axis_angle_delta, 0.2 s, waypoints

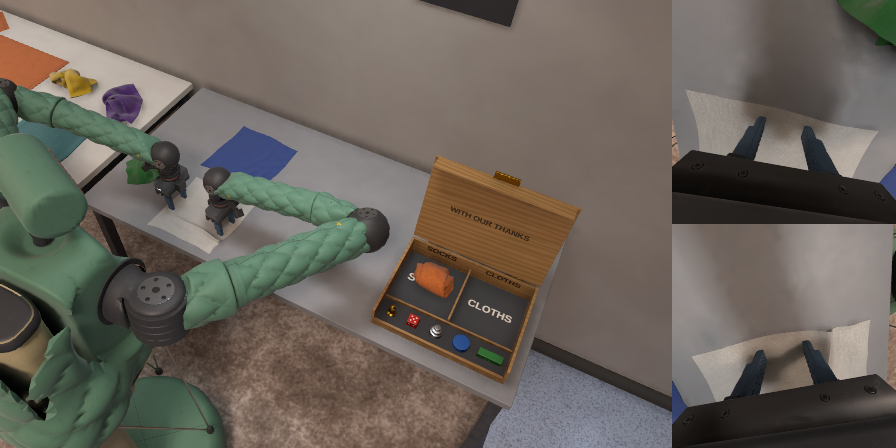R 569 -60 813, 0 0 -100, -99 11 0, 50. L 591 141 813, 0 0 -100, 99 -10 0, 51. Base. Camera -353 -814 2258, 58 23 -78, 42 -91 4

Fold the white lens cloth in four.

right position: 0.0 0.0 -0.2; rotation: 0.19 0.98 -0.12 0.1; gripper: 4.1
left position: 0.0 0.0 -0.2; rotation: -0.16 0.97 0.18 0.1; gripper: 4.1
base: 0.0 0.0 0.0
